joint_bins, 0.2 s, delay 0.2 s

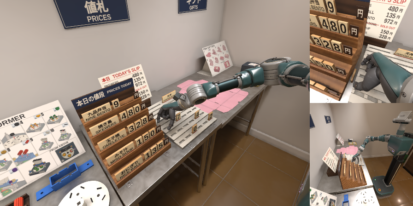R joints 70 49 -90 105 46 -39 82, 574 -52 42, 0 49 -87, 100 1 0, 41, tips 15 8 124, 15 85 125, 6 44 74, -10 40 66, -21 39 59. Torso joints 686. Base. Camera 152 292 519, 68 -49 -54, -63 -77 -9

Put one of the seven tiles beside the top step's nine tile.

128 125 127 126 126 126 126 110 128 128 128 128 128 128 128 128 128 128 128 128 128 128 128 128 128 128 128
